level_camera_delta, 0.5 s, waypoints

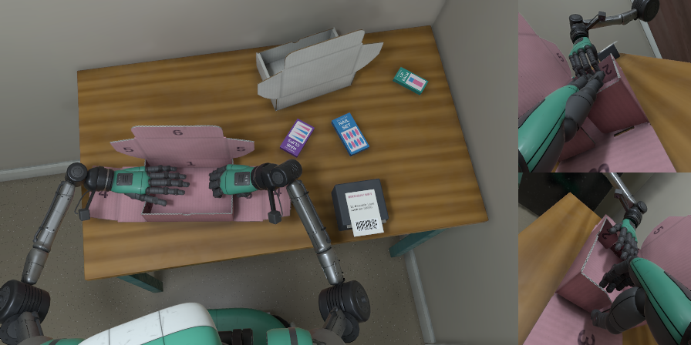R -81 1267 360, -20 98 6, -98 -20 2, 37, tips 15 21 124, 21 73 125, 4 73 125, -12 85 122, -28 98 105. L -276 1305 358, 47 88 -10, -88 47 -7, 29, tips 55 -104 75, 27 -143 97, 5 -153 102, -18 -145 97, -40 -123 85. Base. Camera 2111, 0 95 31, 100 0 0

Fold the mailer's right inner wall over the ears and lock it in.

R521455508492500504499t500500500i500500500m500500500r500491500l500494503 L500517499497500500501t497500502i500500500m500500500r500500500l500500501 B500500500
